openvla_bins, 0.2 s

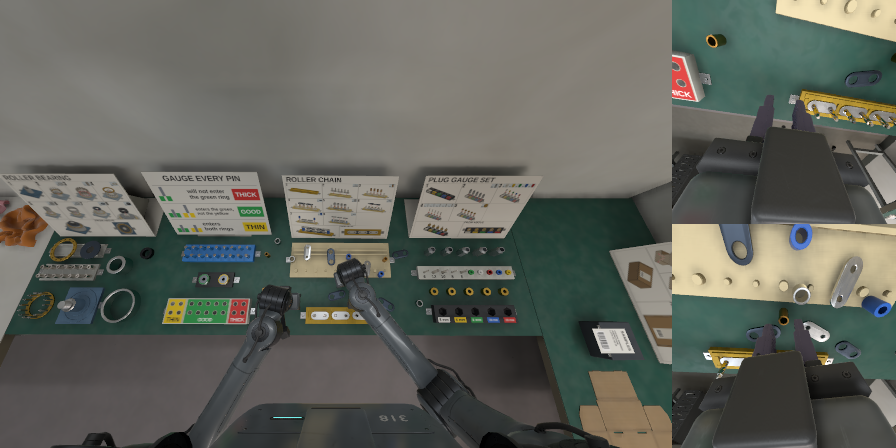R 43 217 858, 0 36 93, 97 -24 9, 29. L -160 277 788, 0 36 93, 100 1 -1, 29. Base. Head 0 69. Camera 950, 0 -36 -93

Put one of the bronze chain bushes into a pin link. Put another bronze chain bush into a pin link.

128 128 128 128 128 128 79 91 115 139 128 128 127 79 128 128 128 128 128
